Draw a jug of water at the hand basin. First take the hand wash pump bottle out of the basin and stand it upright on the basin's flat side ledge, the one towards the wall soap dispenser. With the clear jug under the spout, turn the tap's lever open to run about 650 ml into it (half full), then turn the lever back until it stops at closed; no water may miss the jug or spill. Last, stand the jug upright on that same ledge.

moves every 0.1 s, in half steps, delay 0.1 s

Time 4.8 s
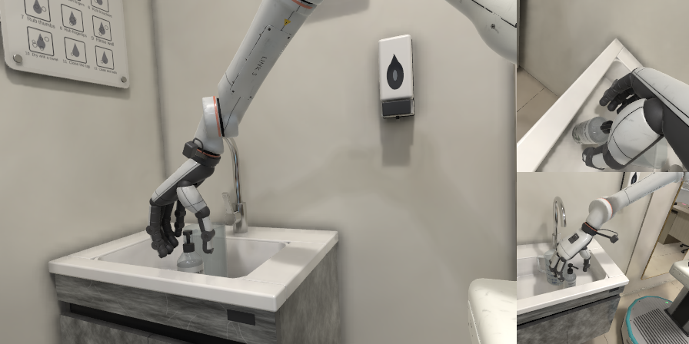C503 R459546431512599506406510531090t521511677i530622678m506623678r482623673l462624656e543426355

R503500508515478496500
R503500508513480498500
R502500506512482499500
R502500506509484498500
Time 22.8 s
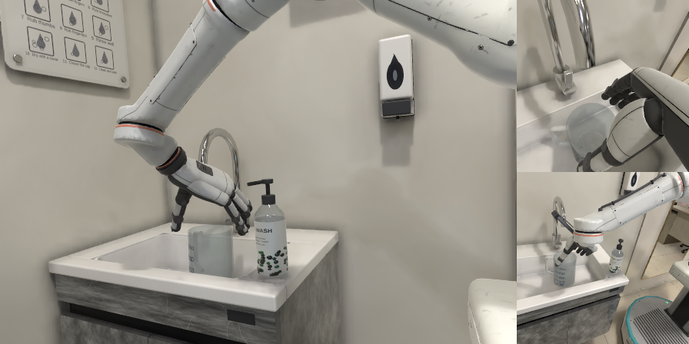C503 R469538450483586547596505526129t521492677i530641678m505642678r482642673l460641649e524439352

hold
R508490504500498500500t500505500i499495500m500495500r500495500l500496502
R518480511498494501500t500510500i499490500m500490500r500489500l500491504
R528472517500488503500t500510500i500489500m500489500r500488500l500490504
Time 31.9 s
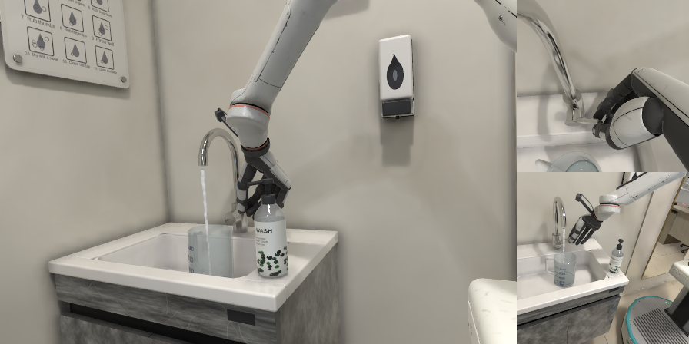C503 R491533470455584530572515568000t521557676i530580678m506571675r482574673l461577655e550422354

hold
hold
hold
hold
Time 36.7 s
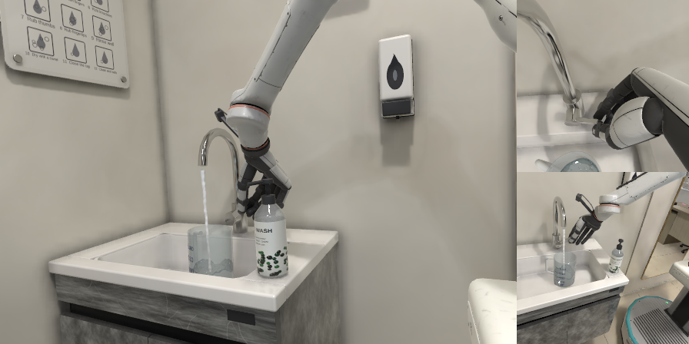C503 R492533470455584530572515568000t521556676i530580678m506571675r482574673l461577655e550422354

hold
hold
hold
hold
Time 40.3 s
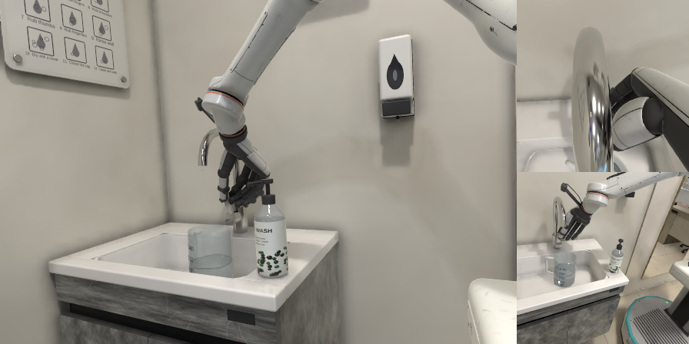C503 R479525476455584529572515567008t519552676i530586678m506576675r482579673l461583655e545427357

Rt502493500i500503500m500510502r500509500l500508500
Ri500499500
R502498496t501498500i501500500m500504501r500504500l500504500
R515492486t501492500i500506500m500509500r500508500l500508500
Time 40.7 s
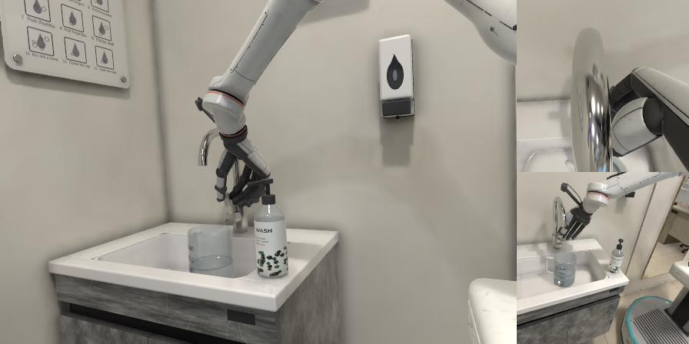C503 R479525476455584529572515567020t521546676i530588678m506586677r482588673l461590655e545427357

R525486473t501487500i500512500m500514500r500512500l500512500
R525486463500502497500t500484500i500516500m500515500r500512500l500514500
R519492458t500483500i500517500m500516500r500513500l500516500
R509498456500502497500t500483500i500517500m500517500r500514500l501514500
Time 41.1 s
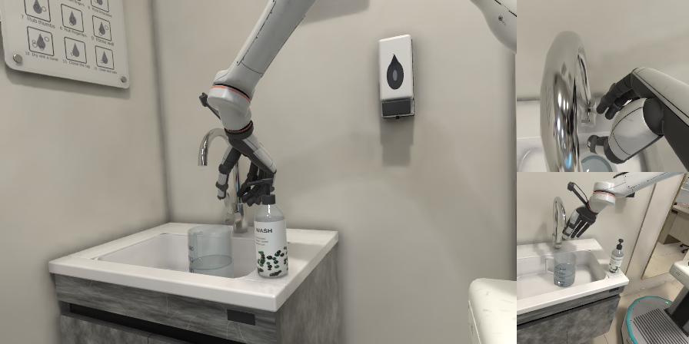C503 R484523470456585530573514567051t521530676i530603678m506603678r482602673l461605655e548423353

R505500454500504497500t500482500i500517500m500518500r500516500l500518500
R499504453499504496500t500482500i500517500m500517500r500518500l501513499
R496508455499504496500t500482500i500517500m500517500r500520500l500512497
R493512455499504496500t500484500i500513500m500517500r500519499l499515494
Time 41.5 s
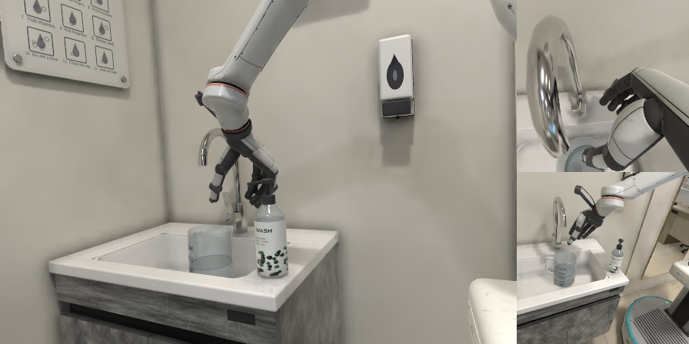C503 R484524461459586531575512565097t521507676i530626678m506626678r482624673l462626655e549419348

R493512455500504497500t500484500i500516500m500517500r500515499l499517493
R492514456500504497500t500487499i500510500m500514500r500511500l499514494
R490518460499506496500t500492499r500508500
R489522463499506496500i500504499r500507500
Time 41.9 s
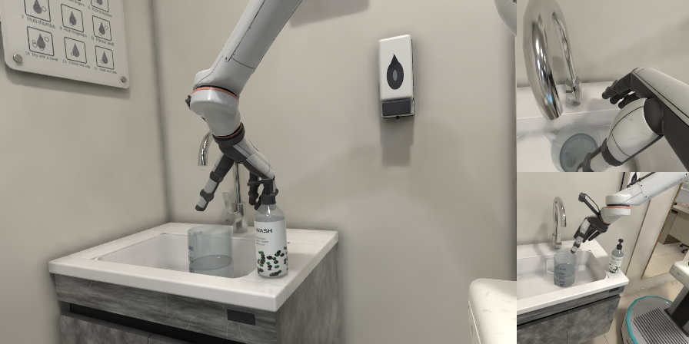C503 R483527452462586533577510562136t521488676i530644678m505646678r482644673l460645647e548418344

R486526465499504496500r500504500
R485528471499504496500
R483532478499504496500
R479534489500502497500
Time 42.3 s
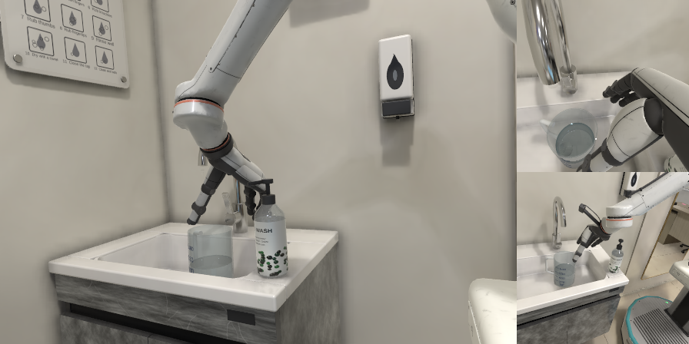C503 R479535444467588534580507559136t521485675i530648677m505648678r482649673l460645647e542421344

R477532503
R480528513500500500500
R484520515
R492510509
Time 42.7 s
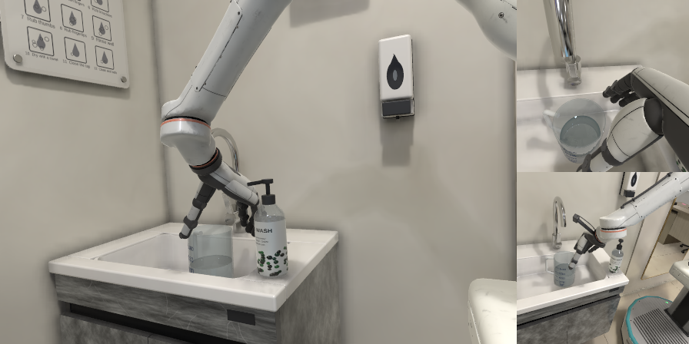C503 R475541446468588535581506558136t521485675i530648677m505648678r482649673l460645647e537425347

R498500504
hold
R502498499
R500500500t500506501i500497501m500497500r500497500l500497502
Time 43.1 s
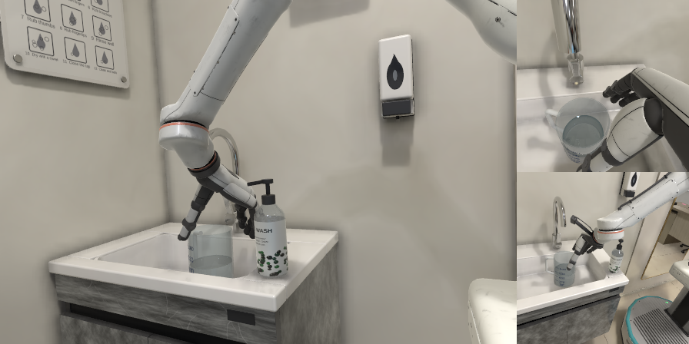C503 R474541447468588535581506559136t521485675i530648677m505648678r482649673l460645647e536426348

R492510509t500508501i500492501m500495500r500492500l500495502
R486518518t500507501i500495501m500495500r500495500l500496502
R483522521t500504500i500496499m500495500r500495500l500501500
R485518519i500497499m500495500r500496500l500503499
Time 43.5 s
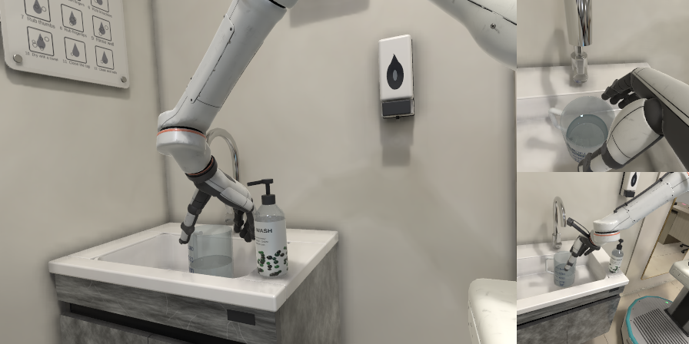C503 R471545450468588535581506559126t521494677i530641678m506642678r482642673l460641649e533430351

R488514517t500506501i500498500m500498500l500498501
R491512514t500499500i500499500m500498500l500498501
R493510510t500499500l500498501
R493504508
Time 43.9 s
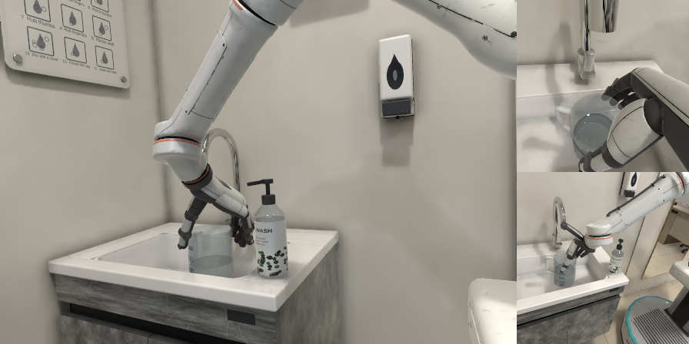C503 R468548454468588535581506559122t521496677i530638678m506639678r482639673l460640650e530434354

R497500502
R500498500
hold
hold
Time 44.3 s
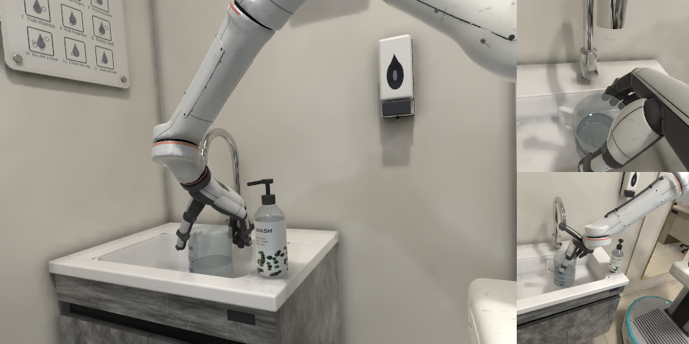C503 R468549454468588535581506559122t521495677i530638678m506639678r482639673l460640650e530435354

Rt500504500i500494500m500494500r500494500l500497501
Rt500510500i500488500m500489500r500489500l500492503
Rt500511500i500488500m500488500r500488500l500494503
Rt500509499i500501500m500495500r500495500l500495503
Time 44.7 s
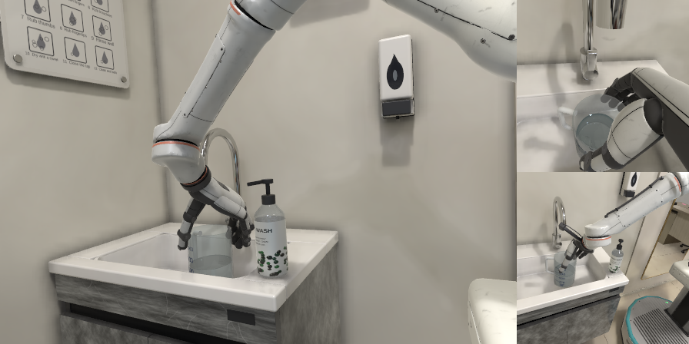C503 R468549454468588535581506559104t521503677i530628678m506629678r482628673l460633652e530435354

Rt500502500i500497500m500499500r500495500l501493503
Rt500512501i499491501m500497500
R502498499t500521501i499484501m500492500
Rt501525500i499485500
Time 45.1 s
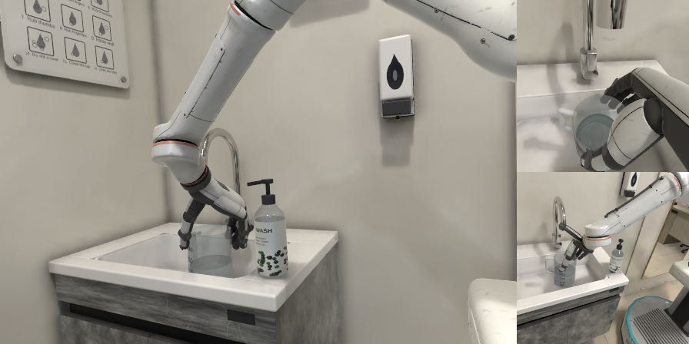C503 R468549454468588535581506559102t521506677i530628678m505629678r482624673l461626655e530435354

Rt501526500i500483500m500490500r500499500l500499500
Rt501525499r500498500
hold
Rm501491499
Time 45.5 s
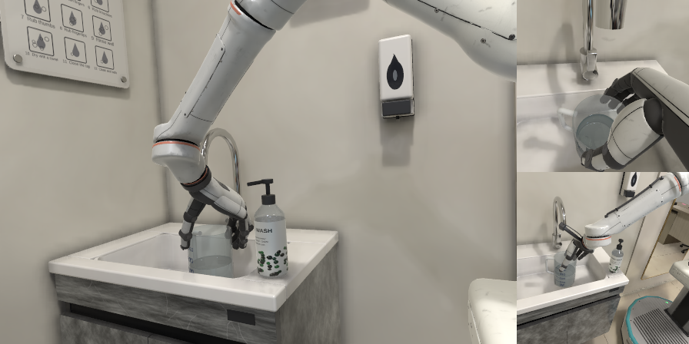C503 R468549454468588535581506559101t521506677i530628678m505629678r482623673l461625655e530435354

Ri499483500r500496500
R502490499
R502472499
R509450496
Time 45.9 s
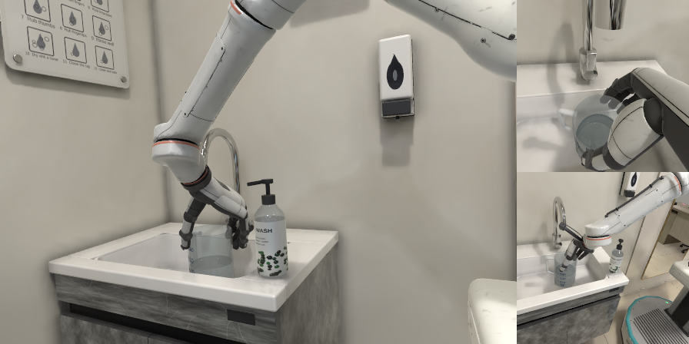C503 R468548454468588535581506559101t521506677i530627678m506629678r482622673l461625655e530434354

R521432491
R536424485
R544426479t503525499r500499500
R550428477
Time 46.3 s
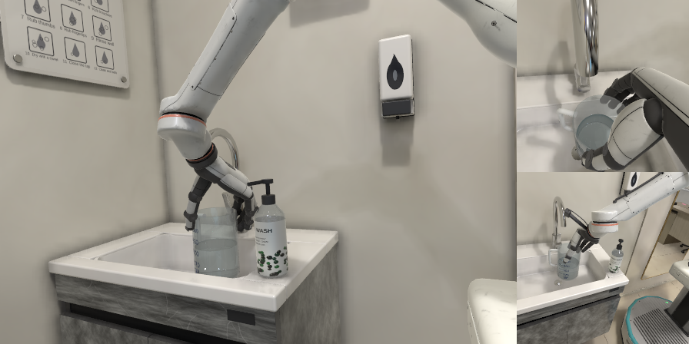C503 R473535452468588535581506559101t521506677i530627678m506629678r482621673l461625655e536427350

R553432477
R555436480
R559438482
R563444484
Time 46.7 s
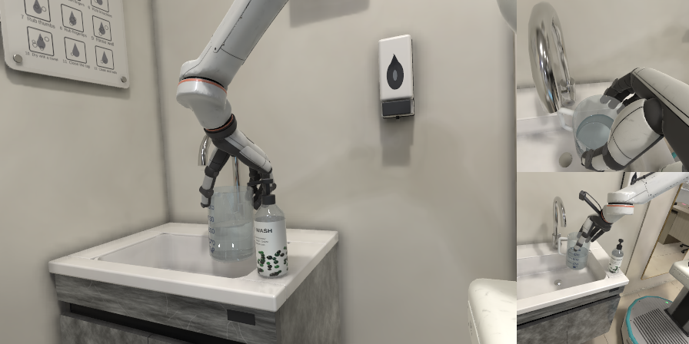C503 R487521447468588535581506559101t521506677i530627678m506629678r482622673l461625655e550416340

R566450485
R566462488
R564472489
R558482491
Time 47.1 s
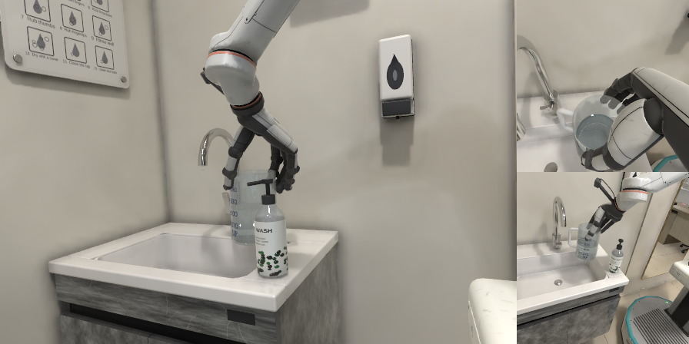C503 R499513445467588535581506559101t521506677i530627678m506629678r482622673l461625655e558411334

R552484493
R547488492
R540490493
R528492494
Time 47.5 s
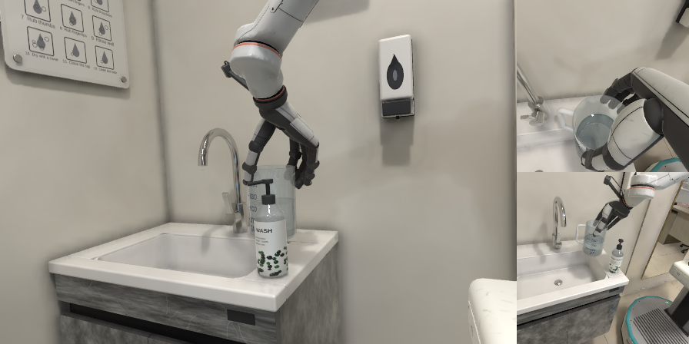C503 R509512444468588535581506559101t521506677i530627678m506629678r482622673l461625655e565409329

R515494496
hold
hold
R515494496499500498500
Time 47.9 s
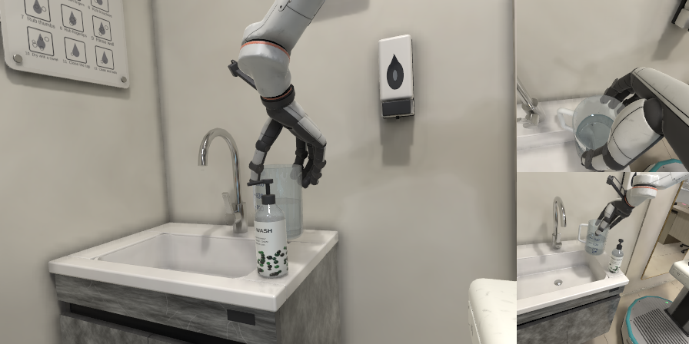C503 R512512443468588535581506559101t521506677i530627678m506629678r482622673l461625655e567408327

R530494497496500498500
R542496496496500498500
R542504496495502496500
R535512496495502496500
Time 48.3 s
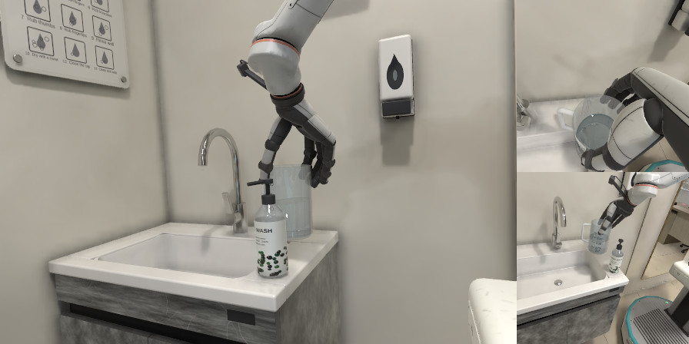C503 R518512443469589532581507559101t521506677i530627678m506629678r482622673l461625655e569408326

R523518497496500498500
R510520497499500498500
R505518496
R503514498
